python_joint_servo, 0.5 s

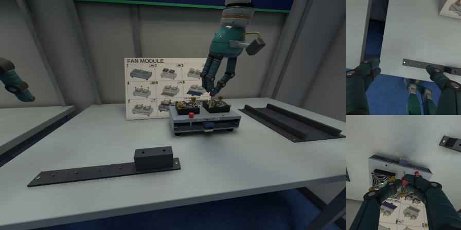R joints 87 47 -58 92 -103 90 123, 550 -106 177, 20 7 -98, -47 88 -3, 5, tips 0 -11 145, 12 10 146, -12 12 147. L joints 64 101 -45 137 -93 79 -15, 372 335 196, 28 7 -96, 30 -96 1, 98, tips 0 58 146, 12 -57 147, -12 -57 146. Torso joints 468. Base. Head 3 25. Camera 199 4 250, 91 4 -42, 4 -100 0
right.servo_j([1.525, 0.817, -1.015, 1.601, -1.789, 1.578, 2.144])
right.gripper.move(0.005)
right.move_thumb(0.000, -0.011, 0.145)
right.move_index(0.012, 0.010, 0.146)
right.move_middle(-0.012, 0.012, 0.147)
left.servo_j([1.113, 1.766, -0.780, 2.387, -1.628, 1.374, -0.264])
left.gripper.move(0.098)
left.move_thumb(0.000, 0.058, 0.146)
left.move_index(0.012, -0.057, 0.147)
left.move_middle(-0.012, -0.057, 0.146)
torso.move(0.468)
base.move(0.000, 0.000, 0.000)
head.move(0.044, 0.436)

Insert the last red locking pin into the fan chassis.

right.servo_j([1.561, 0.799, -1.033, 1.294, -1.733, 1.628, 1.921])
right.gripper.move(0.000)
right.move_thumb(0.000, 0.000, 0.140)
right.move_index(0.012, 0.003, 0.144)
right.move_middle(-0.012, 0.001, 0.142)
left.gripper.move(0.099)
left.move_thumb(0.000, 0.059, 0.145)
left.move_index(0.012, -0.058, 0.146)
left.move_middle(-0.012, -0.058, 0.146)
head.move(0.042, 0.436)
